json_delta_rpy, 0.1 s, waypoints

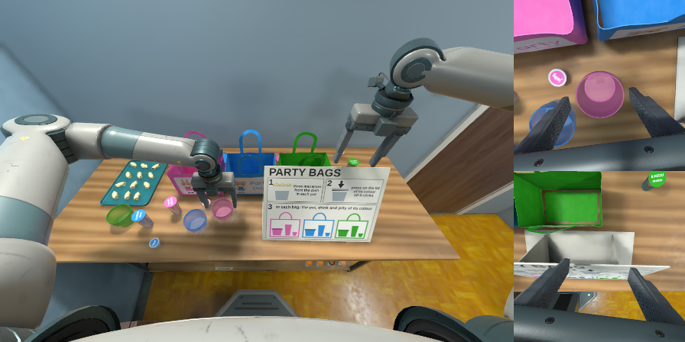R 502 -297 289, 0 0 -100, -14 -99 0, 96. L 471 138 79, 0 0 -100, 1 -100 0, 96. Base. Head 0 49. Camera 134 -1 659, 66 0 -75, 0 -100 0

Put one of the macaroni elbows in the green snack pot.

{"right": {"position": {"x": -0.3, "y": -0.4, "z": 0.1}, "rotation": {"roll": 0.0, "pitch": -0.2, "yaw": 0.5}}, "left": {"position": {"x": 7.0, "y": 19.3, "z": 59.3}, "rotation": {"roll": 0.0, "pitch": 0.0, "yaw": -0.1}}, "base": {"forward": -0.1, "left": 0.7, "turn_left": 0.0}, "head": {"pan": -0.2, "tilt": -0.3}}
